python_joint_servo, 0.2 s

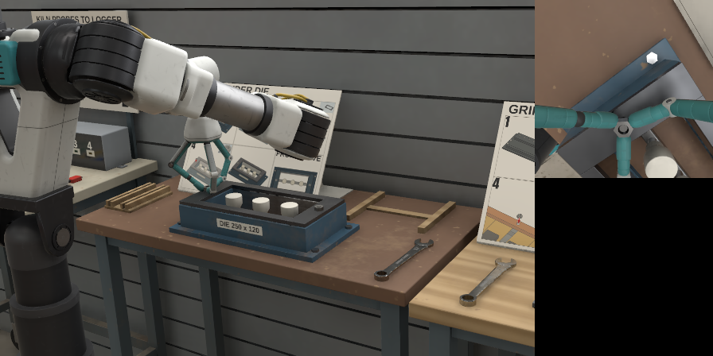R joints 59 30 -71 116 66 -102 152, 497 -38 903, 0 0 -100, 29 -96 0, 13, tips 0 -13 167, 11 6 167, -12 7 167. Torso joints 412. Base. Camera -872 -963 1467, 83 47 -30, 47 -88 -6
arm.servo_j([1.038, 0.527, -1.245, 2.021, 1.151, -1.785, 2.648])
arm.gripper.move(0.013)
arm.move_thumb(0.000, -0.013, 0.167)
arm.move_index(0.011, 0.006, 0.167)
arm.move_middle(-0.012, 0.007, 0.167)
torso.move(0.412)
base.move(0.000, 0.000, 0.000)

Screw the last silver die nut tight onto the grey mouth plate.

arm.servo_j([1.054, 0.531, -1.261, 2.020, 1.162, -1.774, 2.508])
arm.move_thumb(0.000, -0.014, 0.167)
